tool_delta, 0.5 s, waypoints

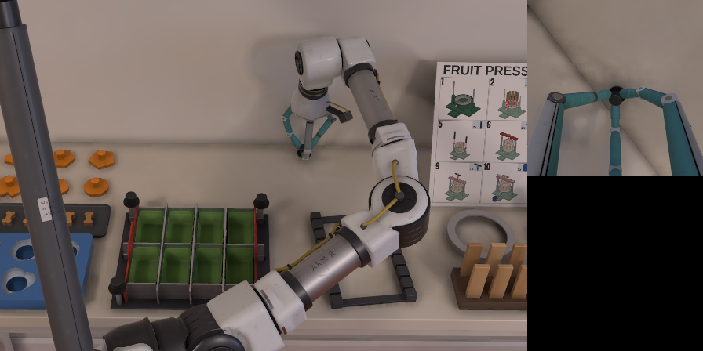R 123 1112 1332, 0 97 25, -89 11 -45, 15, tips 0 -13 198, 12 7 199, -13 8 199. Base. Camera 1980, 2 67 74, 100 -3 0

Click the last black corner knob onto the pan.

R545544412498499490498t500519492i474485488m527484487
